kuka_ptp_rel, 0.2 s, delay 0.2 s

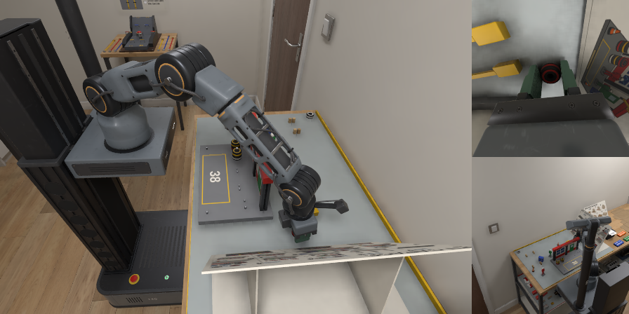R joints 34 60 69 10 43 -49, 565 -317 26, 18 2 -98, 14 -99 0, 35. Torso joints 572. Base. Camera 375 -661 609, 4 74 -67, 100 -5 1

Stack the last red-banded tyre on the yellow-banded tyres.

PTP_REL {A1 0.00, A2 -0.24, A3 0.11, A4 -0.02, A5 0.12, A6 0.03}
GRIP(0.0)
